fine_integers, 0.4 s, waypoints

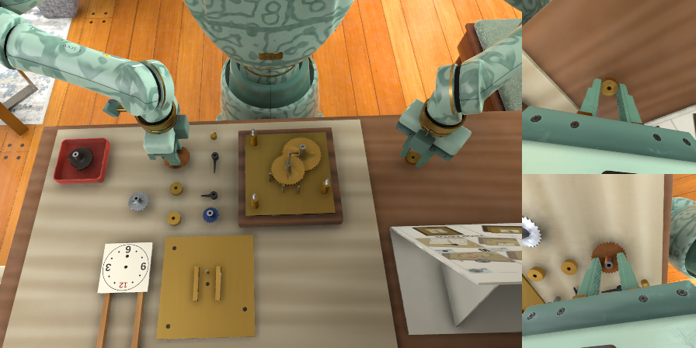R 440 -205 42, 0 -1 -100, -100 0 0, 26. L 461 280 38, 1 0 -100, 68 73 1, 26. Base. Camera 818 -17 706, -44 -2 -90, 2 100 -3
43973,-20544,4164,22205,-22152,59,2595,46130,28011,3848,11543,29138,65,2580,0,0,0

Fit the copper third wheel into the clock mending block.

43973,-20544,4164,22311,-22003,-23,0,46171,28044,3917,11539,29114,107,0,13,-25,3
